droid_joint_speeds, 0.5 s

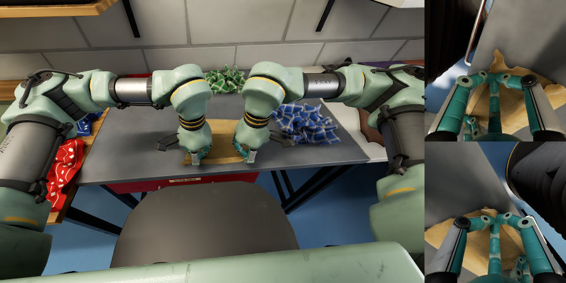R joints 91 37 -85 130 -124 115 120, 365 -134 793, -1 0 -100, -44 90 0, 0, tips 0 -7 142, 6 4 142, -4 1 141. L joints 90 17 -84 119 -127 117 120, 371 18 792, 0 0 -100, 55 83 0, 0, tips 0 9 143, 6 -3 142, -4 -4 141. Torso joints 178. Base. Head -5 51. Camera 100 -7 1207, 62 -5 -78, -8 -100 0

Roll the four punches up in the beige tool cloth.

[0.13, -0.01, 0.04, -0.14, 0.11, 0.07, -0.15, 0.87, 0.000, 0.000, 0.000, 0.000, 0.000, 0.000, 0.000, 0.000, 0.000, 0.13, 0.00, 0.04, -0.15, 0.10, 0.04, -0.16, 0.88, 0.000, 0.000, 0.000, 0.000, 0.000, 0.000, 0.000, 0.000, 0.000, 0.001, 0.000, 0.000, 0.000, 0.00, 0.00]
